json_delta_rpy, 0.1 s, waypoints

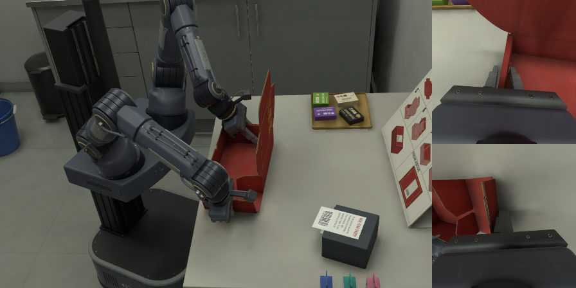R 561 -279 839, -7 40 -92, 29 -87 -40, 0. L 482 48 848, 50 33 -80, 39 -91 -13, 25. Base. Camera 1131 -1152 1885, -44 66 -61, 87 48 -10

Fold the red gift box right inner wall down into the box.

{"right": {"position": {"x": -4.9, "y": 8.7, "z": 20.0}, "rotation": {"roll": 4.6, "pitch": -3.1, "yaw": -0.1}, "grip": 0.13}, "left": {"position": {"x": 1.5, "y": 0.7, "z": -8.3}, "rotation": {"roll": 0.6, "pitch": -1.2, "yaw": 0.5}}, "base": {"forward": 0.1, "left": 0.7, "turn_left": 0.0}}
